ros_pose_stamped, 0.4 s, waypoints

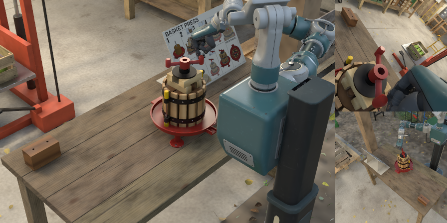R 489 -246 315, 0 0 -100, 88 47 0, 0, tips 21 44 80, 17 50 125, 6 43 74, -10 41 66, -22 39 60. Base. Camera -573 987 1258, 57 -57 -59, -71 -71 0
pose: {position: {x: 0.4887, y: -0.2464, z: 0.3147}, orientation: {x: 0.516, y: 0.856, z: 0.001, w: 0.001}}
gripper: {position: 0.0000}
thumb: {thumb_x: 0.0213, thumb_y: 0.0441, thumb_z: 0.0804}
index: {index_x: 0.0168, index_y: 0.0498, index_z: 0.1251}
middle: {middle_x: 0.0058, middle_y: 0.0433, middle_z: 0.0745}
ring: {ring_x: -0.0098, ring_y: 0.0406, ring_z: 0.0659}
little: {little_x: -0.0222, little_y: 0.0389, little_z: 0.0597}
base: {forward: 0.0000, left: 0.0000, turn_left: 0.000}

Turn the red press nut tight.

pose: {position: {x: 0.4541, y: -0.1699, z: 0.3145}, orientation: {x: 0.516, y: 0.857, z: -0.001, w: -0.002}}
thumb: {thumb_x: 0.0213, thumb_y: 0.0446, thumb_z: 0.0812}
index: {index_x: 0.0170, index_y: 0.0498, index_z: 0.1256}
middle: {middle_x: 0.0058, middle_y: 0.0436, middle_z: 0.0750}
ring: {ring_x: -0.0098, ring_y: 0.0406, ring_z: 0.0658}
little: {little_x: -0.0220, little_y: 0.0391, little_z: 0.0599}
base: {forward: 0.0001, left: -0.0001, turn_left: 0.000}
